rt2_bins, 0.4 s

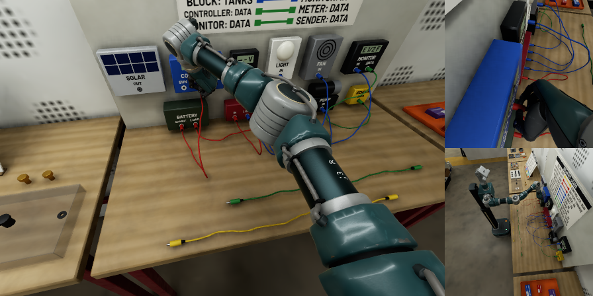R 770 -70 180, 50 30 -81, -11 -91 -41, 1, tips 15 35 106, 18 57 108, 7 44 63, -11 43 56, -22 42 51. Base. Head -12 45. Camera 129 -19 521, 69 -15 -71, -21 -98 0

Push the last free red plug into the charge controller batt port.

0 126 128 127 128 128 128 255 126 125 131 127 131 131 128 128 128 128 128 128 128 128 128 128 128 128 128 128
